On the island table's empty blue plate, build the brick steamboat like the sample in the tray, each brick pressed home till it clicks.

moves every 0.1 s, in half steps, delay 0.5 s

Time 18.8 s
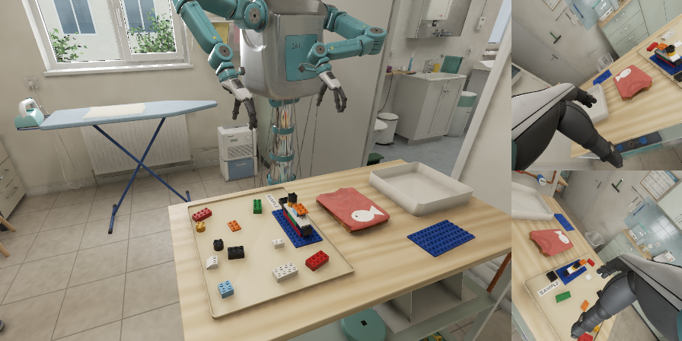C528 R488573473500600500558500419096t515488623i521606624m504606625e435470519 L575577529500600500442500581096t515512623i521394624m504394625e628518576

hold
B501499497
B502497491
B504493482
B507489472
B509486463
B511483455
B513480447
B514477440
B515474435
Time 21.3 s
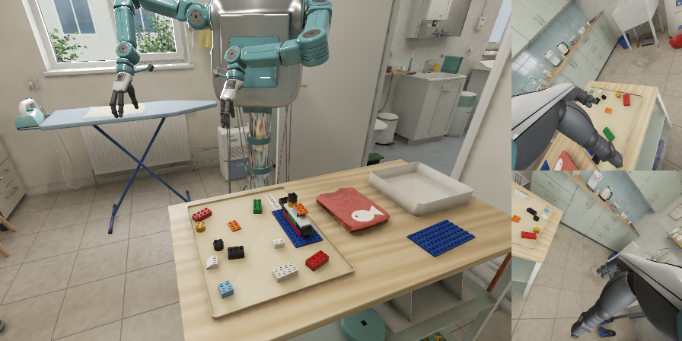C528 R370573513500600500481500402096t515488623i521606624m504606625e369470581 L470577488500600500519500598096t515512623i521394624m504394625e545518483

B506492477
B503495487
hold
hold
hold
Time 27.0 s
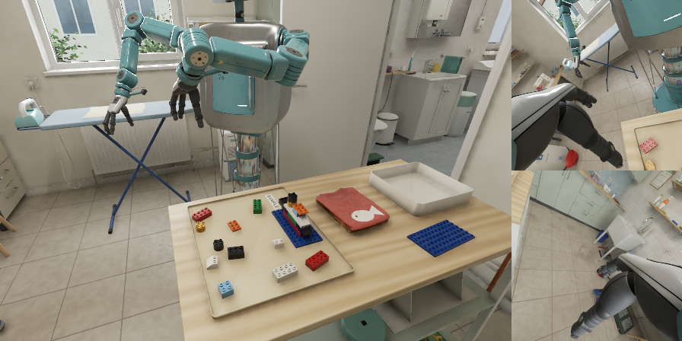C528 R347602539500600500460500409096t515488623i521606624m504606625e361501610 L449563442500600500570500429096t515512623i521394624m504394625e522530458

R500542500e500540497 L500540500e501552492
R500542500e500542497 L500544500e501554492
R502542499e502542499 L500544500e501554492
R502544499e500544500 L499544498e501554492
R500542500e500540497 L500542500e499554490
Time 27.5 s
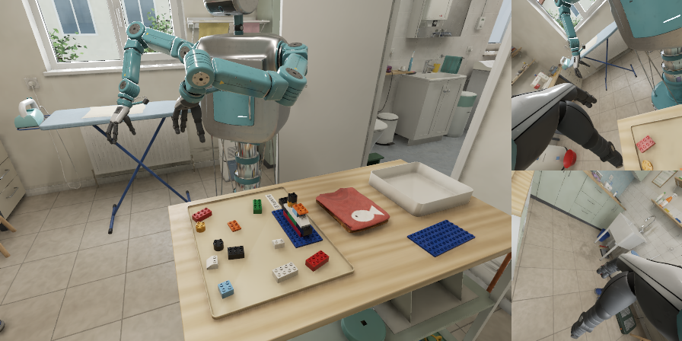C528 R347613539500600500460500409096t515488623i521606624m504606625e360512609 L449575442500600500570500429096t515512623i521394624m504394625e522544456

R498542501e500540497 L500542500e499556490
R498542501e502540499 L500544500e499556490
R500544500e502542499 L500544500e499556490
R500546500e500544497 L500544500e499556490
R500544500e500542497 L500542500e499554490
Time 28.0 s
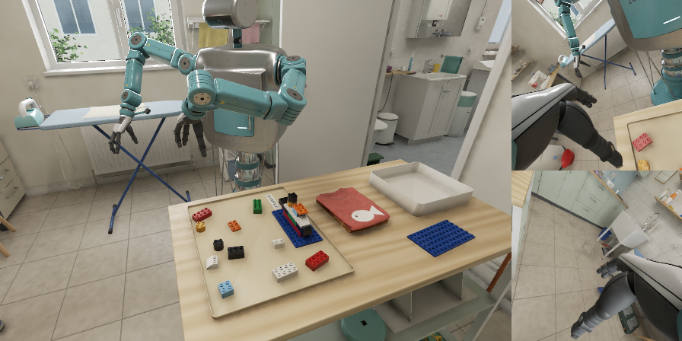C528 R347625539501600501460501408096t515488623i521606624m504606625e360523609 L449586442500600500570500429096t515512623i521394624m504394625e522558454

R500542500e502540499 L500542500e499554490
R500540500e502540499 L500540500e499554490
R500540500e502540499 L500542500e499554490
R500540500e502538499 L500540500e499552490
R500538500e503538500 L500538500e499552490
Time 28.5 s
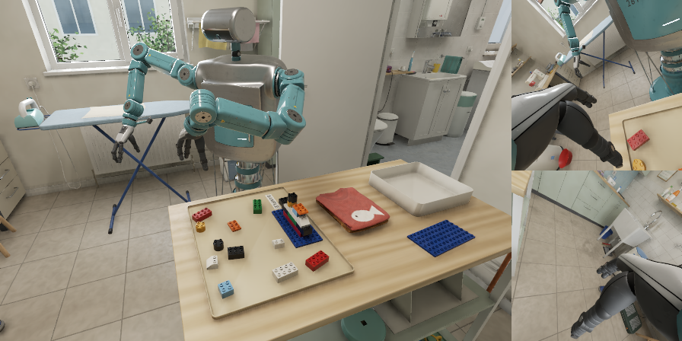C528 R347636539501600501460501409096t515488623i521606624m504606625e361534608 L449597442500600500570500429096t515512623i521394624m504394625e523573452

R500536500e504536499 L500534500e498552488
R500532500e507532499 L501530502e497552487
R500526500498500501500e507524499 L501524502e495544488
R502516499e506518501 L500514500e495528494
Re503510503 L500506500e497514500
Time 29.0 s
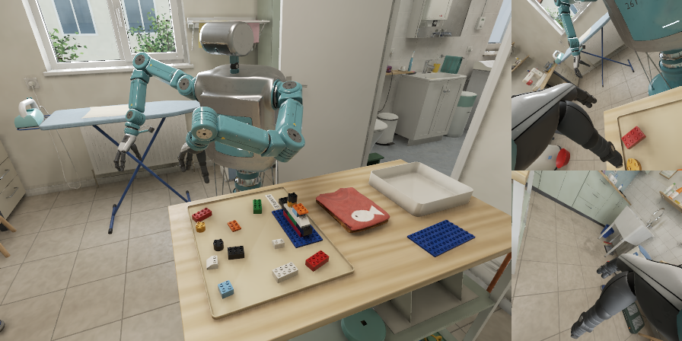C528 R347647539500600501460501408096t515488623i521606624m504606625e361544608 L449608442500600500570500429096t515512623i521394624m504394625e522587449

L501502502e498506501
hold
hold
R500502500
hold
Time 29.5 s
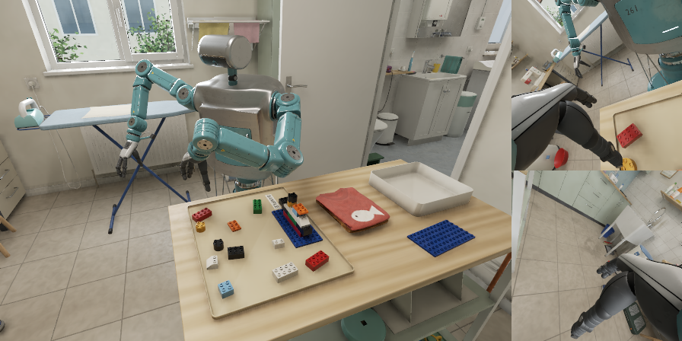C528 R347654539500600500460500408096t515488623i521606624m504606625e363552608 L449615442500600500570500429096t515512623i521394624m504394625e522598446

L502498499t500497501i500503501m500503500
L509486495t500492501i500508501m500509500
L523474486498498501500t500488501i500511501m500512500
L547474472498492501500t500488500i500512500m500512500e548474489
L565480462500482500500t500489500i500511500m500512500e569478489
L570488460502464499500t500488500i500511500m500512500e578494497
L565494462502450499500t500497500i500501500m500501500e582506505
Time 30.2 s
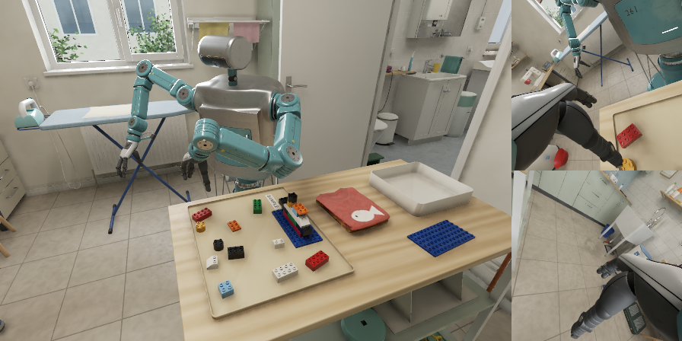C528 R347654539500600500460500408096t515488623i521606624m504606625e363552608 L450615442500600500570500429096t515512623i521395624m504394625e521599446

L560498463500444500500t500489500i500505500m500502500
L561500464500444500500t500498500i500502500m500503500
L561500464500444500500t500496500i500504500m500505500
L561500464500444500500i500503500m500505500
L559500464500444500500t500490499i500507499m500502499
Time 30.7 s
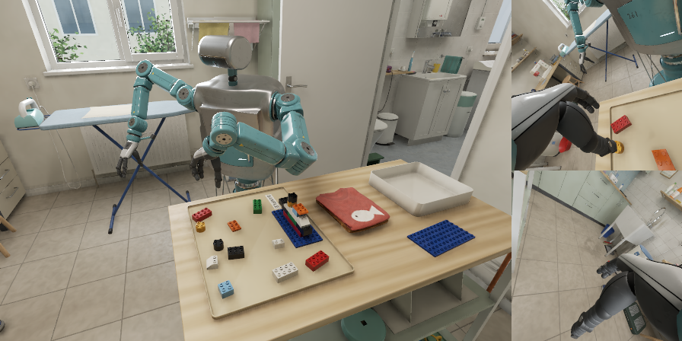C528 R347654539500600500460500408096t515488623i521606624m504606625e363552608 L462610435500600500580500440065t515494624i521413626m504413625e534595444

L559500464500444500500t500499500i500502500m500502500
L561502464500444500500t500493500i500505500m500503500
L561502464500442500500t500504500i500498500m500501500
L561500464500442500500
L559500464500444500500m500499500
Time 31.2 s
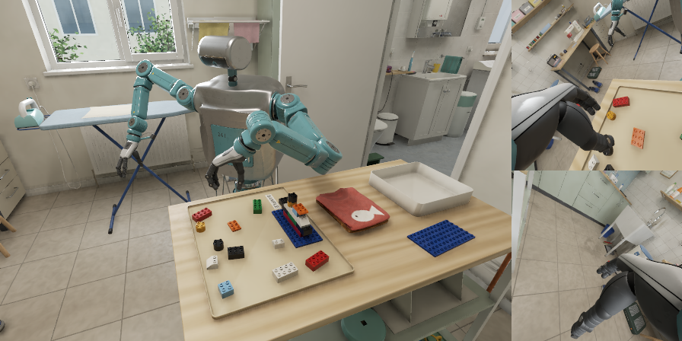C528 R347654539500600500460500408096t515488623i521606624m504606625e363552608 L478609425500600500599500487054t515487625i521418626m504418625e555596449

L559500464500444500500
L560500466500444500500t500501500
L561500464500444500500
L561500464500444500500
L560500463500444500500
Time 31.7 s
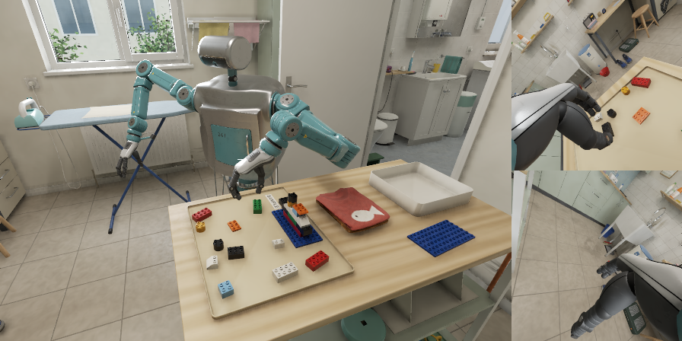C528 R347654539500600500460500408096t515488623i521606624m504606625e363552608 L494609415500600500592500538048t515484624i521421625m504421625e571594456

L560502463499442498500
L560504466499442498500
L560506466500444500500
L560512466500444500500
L557520465502444499500e500498500
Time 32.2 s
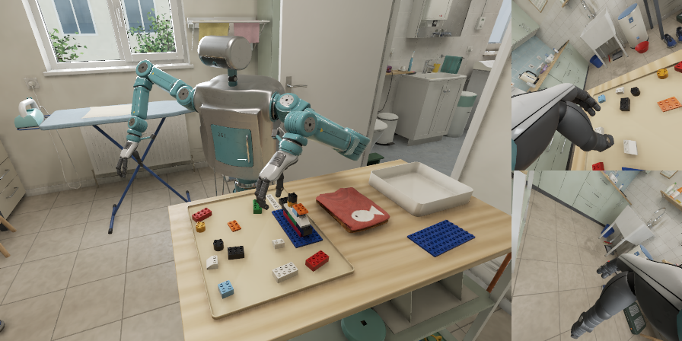C528 R347654539500600500460500408096t515488623i521606624m504606625e363552608 L510609406499600500562500579051t515486624i521420625m504420625e580591462

L554530468502444499500
L548536470499444498500
L542548475499444498500
L535556479499442498500
L527566485500444500500
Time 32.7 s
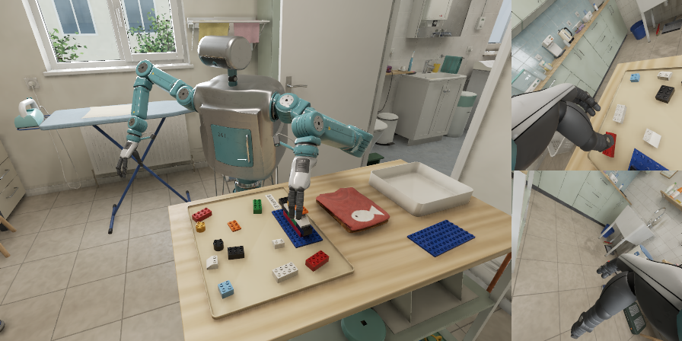C528 R347654539500600500460500408096t515488623i521606624m504606625e363552608 L526610397499600500514500599051t515486624i521420625m504420625e583590464

L519572489500450500500
L512574493500468500500
L505568496499486498500
L502554499
L500538500
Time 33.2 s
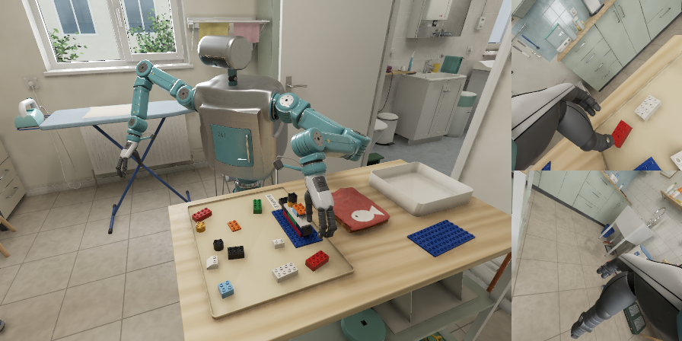C528 R347654539500600500460500408096t515488623i521606624m504606625e363552608 L538621389500600500463500593051t515486624i521420625m504420625e580593462

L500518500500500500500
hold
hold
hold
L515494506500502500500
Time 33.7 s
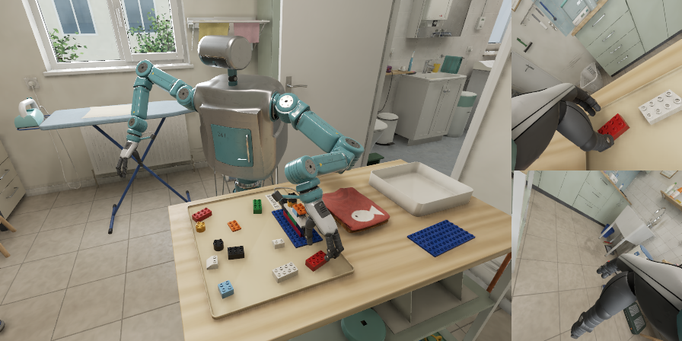C528 R347654539500600500460500408096t515488623i521606624m504606625e363552608 L541639388500600500440500580051t515486624i521420625m504420625e576600462

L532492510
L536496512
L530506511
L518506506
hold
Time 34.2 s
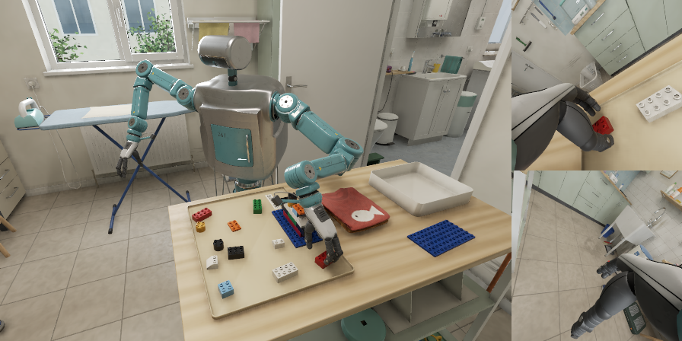C528 R347654539500600500460500408096t515488623i521606624m504606625e363552608 L541641388500600500440500580051t515486624i521420625m504420625e576601462

hold
hold
L500514500500502500500t500495500i500505500m500505500
L500528500
L500532500t500495500i500505500m500505500e501502502
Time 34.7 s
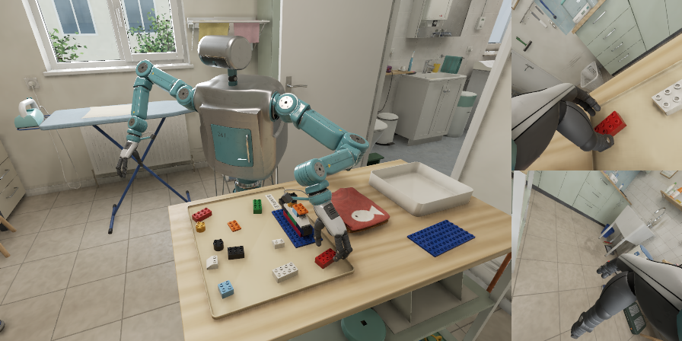C528 R347654539500600500460500408096t515488623i521606624m504606625e363552608 L548641390500600500441500581051t515486624i521420625m504420625e582598466

L500526500t500496500i500505500m500505500
L502514499t500496500i500504500m500505500
L500506500i500504500m500505500
Lt500496500i500504500m500505500
Lt500496500i500504500m500505500
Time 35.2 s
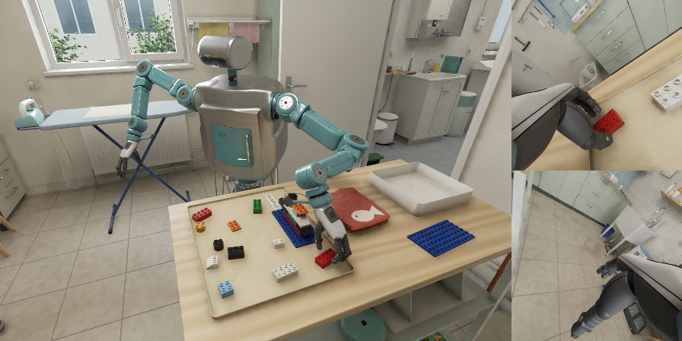C528 R347654539500600500460500408096t515488623i521606624m504606625e363552608 L549645390500600500442500581043t515483624i521424625m504424625e582599466

Lt500496500i500504500m500505500
Lt500501500i500504500m499500500
Li500504500m500499500
Lt500489498i500505499m500504499
Lt502476493i500511496m501508497
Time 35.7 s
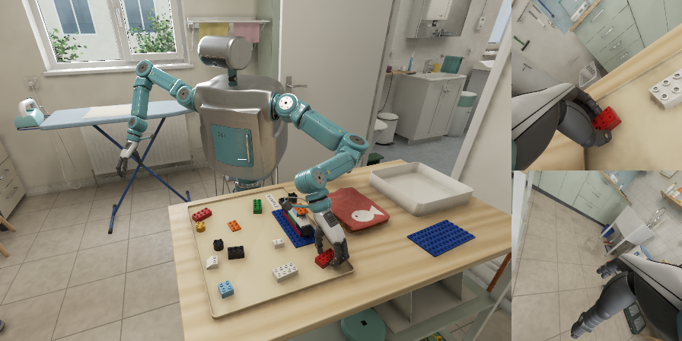C528 R347654539500600500460500408096t515488623i521606624m504606625e363552608 L549647390500600500442500581031t516478624i521430625m504432625e582599467

L500490500t503468489i499516494m500510496
L500472500t503470490i499517494m500510496
L507448502i499518494m500511496
L517428504
L542420509500502500500
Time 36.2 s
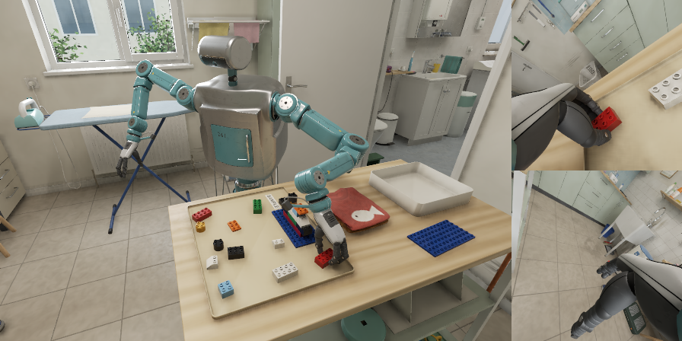C528 R347654539500600500460500408096t515488623i521606624m504606625e363552608 L549647390500600500442500581027t515476624i521434625m504434625e582599466

L573424519500506500500
L601440528501508502500
L617464530501508502500
L624484530500506500500
L625494531500506500500e531384575
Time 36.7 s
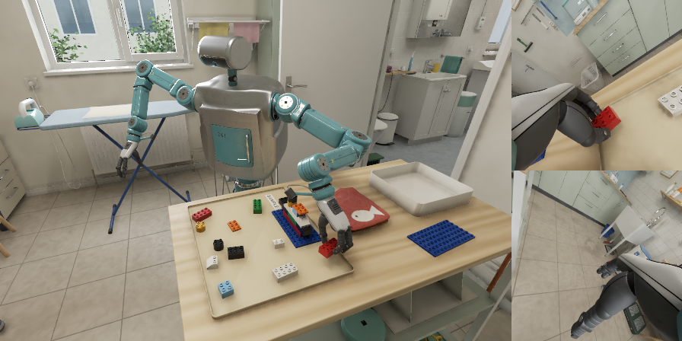C528 R347654539500600500460500408096t515488623i521606624m504606625e363552608 L551635391500600500442500582025t516474624i521434625m504434625e584595467

L628496534500508500500e518406568
L629498533500508500500
L629500533500508500500
L628500532500506500500
L628498532500506500500
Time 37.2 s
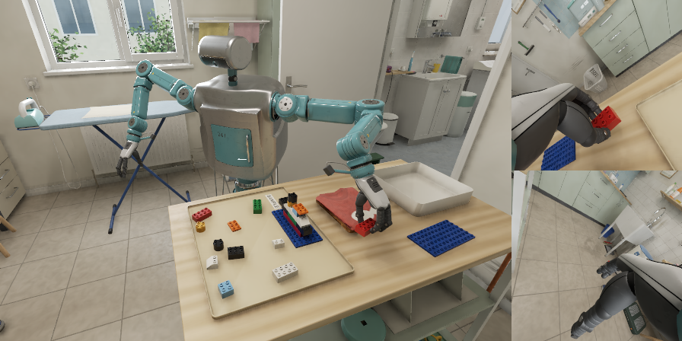C528 R347654539500600500460500408096t515488623i521606624m504606625e363552608 L579625398500600500447500585025t516474624i521434625m504434625e598572483

L628500532500508500500
L628506532499508498500
L625514531499508498500
L612528529502508499500
L596546524502506499500
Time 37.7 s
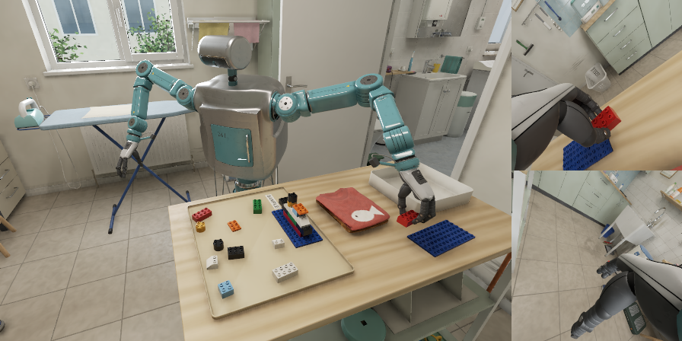C528 R347655539500600500460500408096t515488623i521606624m504606625e363552608 L613624407500600500453499588025t516474624i521434625m504434625e601554497

L572560518502506499500
L543564511
L519558505
L507546502499500498500
L504530502
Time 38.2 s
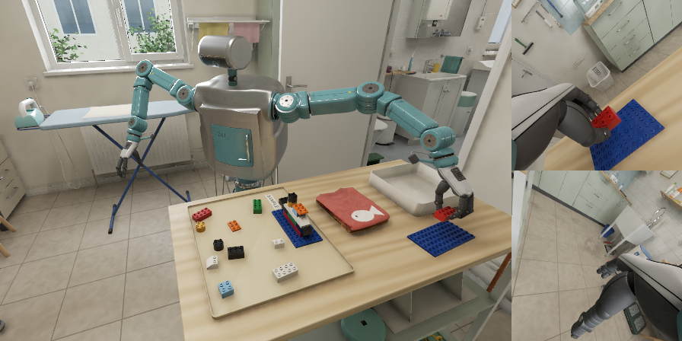C528 R347654539500600500460500408096t515488623i521606624m504606625e363552608 L645628415499600500459500591025t516474624i521434625m504434625e604562499

hold
hold
hold
L500504503500500497500
L500508503
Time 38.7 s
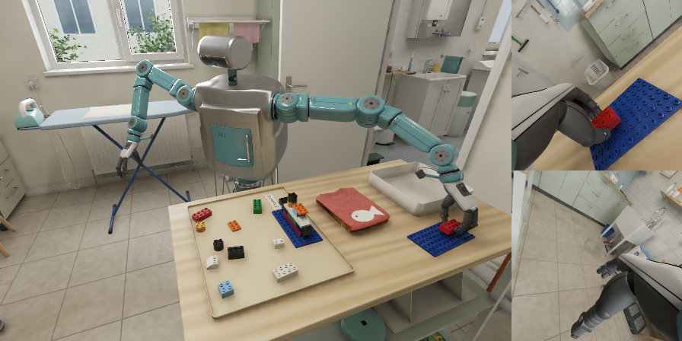C528 R347654539500600500460500408096t515488623i521606624m504606625e363552608 L653643417500600500461500592025t516474624i521434625m504434625e603572493

L500508503t501471490
L498508501
L499508498
L499508498
L500510500
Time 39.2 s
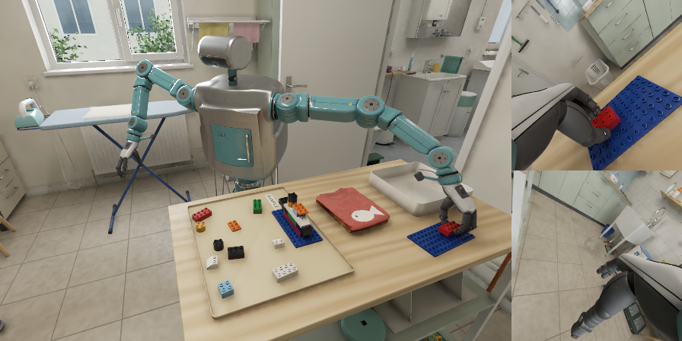C528 R347654539500600500460500408096t515488623i521606624m504606625e363552608 L653644417501600500461501592025t516474624i521434625m504434625e603573492

L500518500
L500526500504502502500
L502534499507502502500
L500538497510502502500t503471490
L499538498510502502500
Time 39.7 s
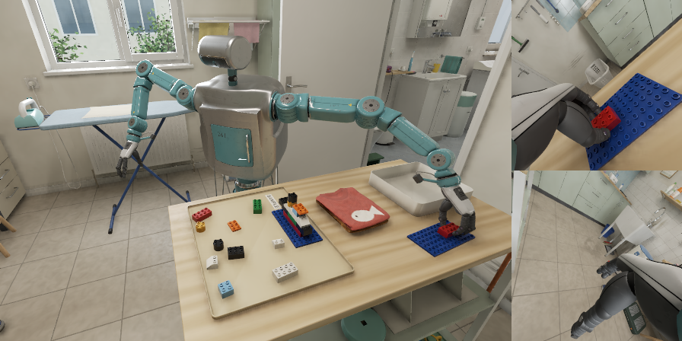C528 R347655539500600500460500408096t515488623i521606624m504606625e363552608 L653646417501600500461501592025t515474624i521434625m504434625e603573492

L498538501506502501500
L497538503499502498500
L497538503495502497500
L495536504493502495500
L496520501499502498500
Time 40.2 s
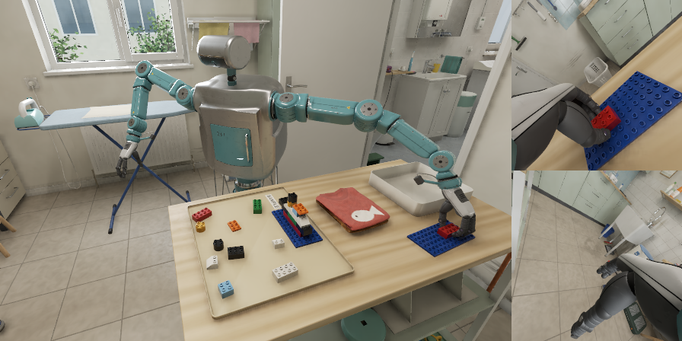C528 R347655539500600500460500408096t515488623i521606624m504606625e363552608 L653647417500600502461498592025t515476624i521435624m504435624e601576488

L497504500506502501500
L499500498
hold
hold
hold
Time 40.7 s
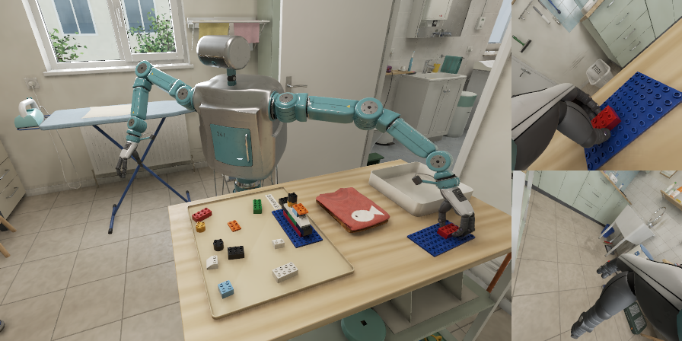C528 R347655539500600500460500408096t515488623i521606624m504606625e363552608 L653647417501600498460502592025t515475624i521435625m504434625e602575490

L500500500t502478493i500513496m501508497
Lt501492498i500505499m500503499
L498500501t500501500i500499500m500499500
Lt500501500i500499500
L500500500t500501500i500498500m500498500
L500500500498500501500t500501500i500498500m500498500
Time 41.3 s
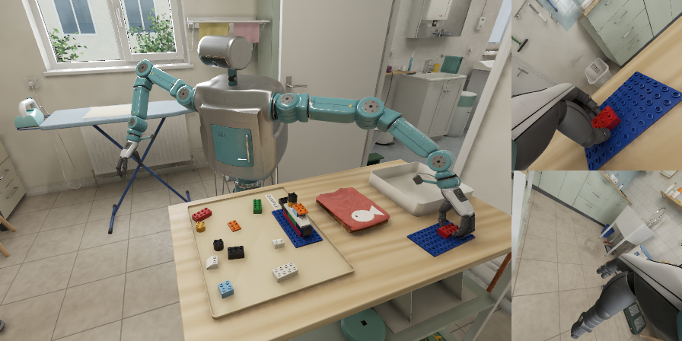C528 R347654539500600500460500408096t515488623i521606624m504606625e363552608 L653647417501600500461500592025t515475624i521434625m504434625e602574491

Lt500505500i500494500m500494500
Lt500510500i500489500m500489500
Lm500490500
Lt500505500i500494500m500493500
hold
hold
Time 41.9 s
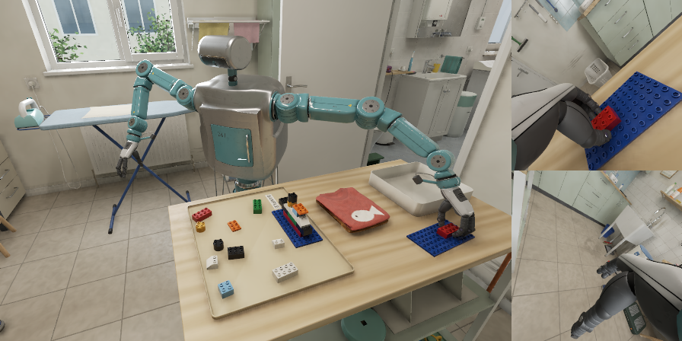C528 R347654539500600500460500408096t515488623i521606624m504606625e363552608 L653647417501600500461500592031t515478624i521432625m504432625e602574492

L500486500i500499500
L500464500
L497440500500504500500
L490422501500508500500
L470410504500520500500
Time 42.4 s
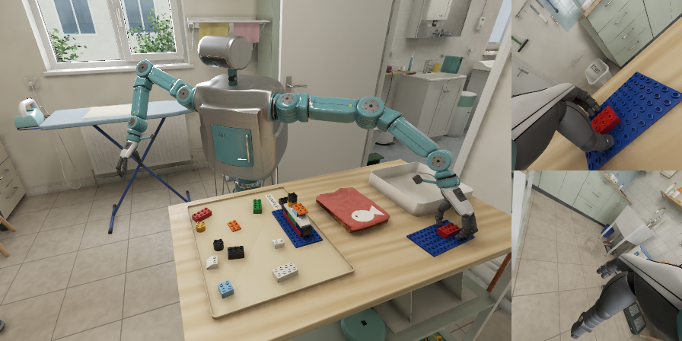C528 R347654539500600500460500408096t515488623i521606624m504606625e363552608 L653647417501600500461501592051t515487624i521421625m504420625e603574492

L447402508500534500500
L418416511500544500500
L394440513500548500500
L378468513500548500500
L372488515500548503500
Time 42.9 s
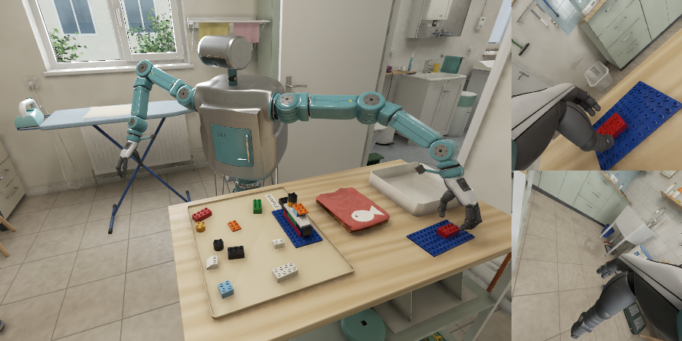C528 R347654539500600500460500408096t515488623i521606624m504606625e363552608 L652636417501600500464500593052t515487624i521420625m504420625e604569496

L369498515500548503500
L368502516500548503500
L368502516503550503500
L369502515503550503500
L368502514500548503500
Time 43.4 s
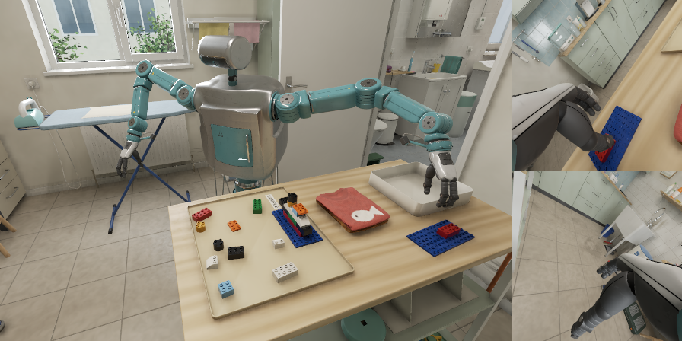C528 R347654539500600500460500408096t515488623i521606624m504606625e363552608 L630617420502600499500501600052t515487624i521420625m504420625e605559510

L367502515500548503500
L368502516501548502500
L369502515501548502500
L371502514501548502500
L371500517501548502500
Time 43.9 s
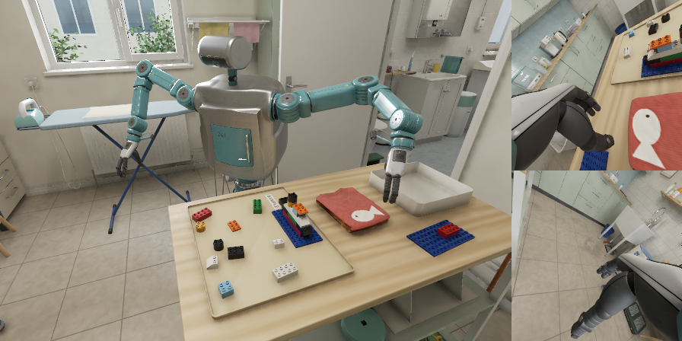C528 R347654539500600500460500408096t515488623i521606624m504606625e363552608 L596617424502600499542500591052t515487624i521420625m504420625e605558516

L371500517501548502500
L372500515501548502500
L371500514501546502500
L371500514501546502500
L372502515501548502500
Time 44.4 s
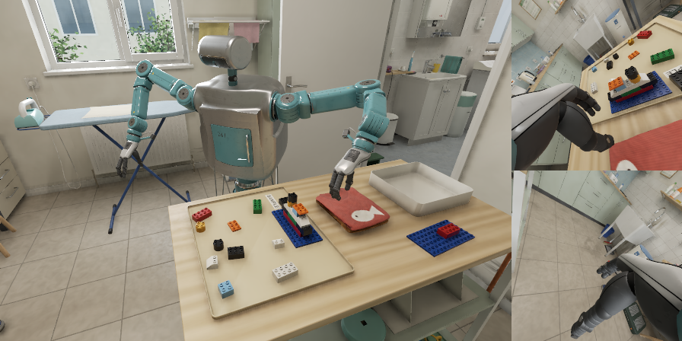C528 R347654539500600500460500408096t515488623i521606624m504606625e363552608 L562617428501600499577500564052t515487624i521420625m504420625e605561509

L372502515500548503500
L372500515498546501500
L372498515500546500500e407552395
L369498515500548500500e394540401
L369500515500548500500
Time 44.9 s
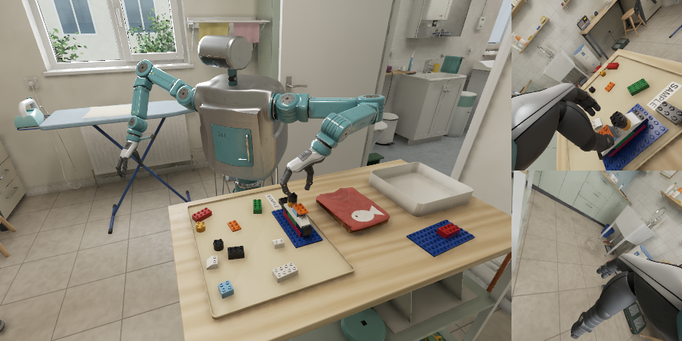C528 R347654539500600500460500408096t515488623i521606624m504606625e363552608 L531617432501600500595499530052t515487624i521420625m504420625e601570487

L371502517501546502500
L372504515501546502500
L373516517498548501500
L378532516498548501500
L399554514500542500500
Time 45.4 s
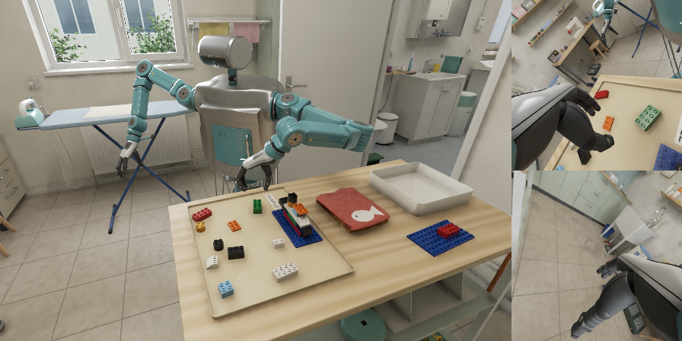C528 R347654539500600500460500408096t515488623i521606624m504606625e363552608 L497617436500600500599500487052t515487624i521420625m504420625e579585459

L425570510500536500500e412522498
L455576506498522501500
L477570504498510501500
L493558501
L498542501
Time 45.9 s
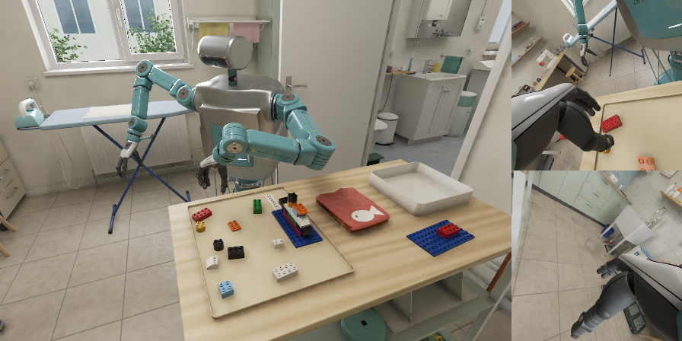C528 R347654539500600500460500408096t515488623i521606624m504606625e363552608 L461620440500600500582500443052t515487624i521420625m504420625e543591444

L500524500
hold
hold
hold
L500514500t500495500i500504500m500504500
